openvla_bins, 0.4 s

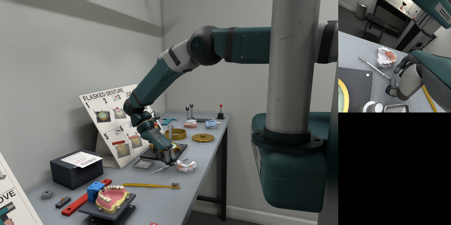R -11 185 777, 16 94 30, 63 14 -77, 8, tips 17 30 106, 18 63 107, 6 43 75. Base. Camera 364, -4 -98 -22

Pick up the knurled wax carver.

129 140 131 128 128 128 21 128 128 128 128 128 128 128 128 128 128 128 128
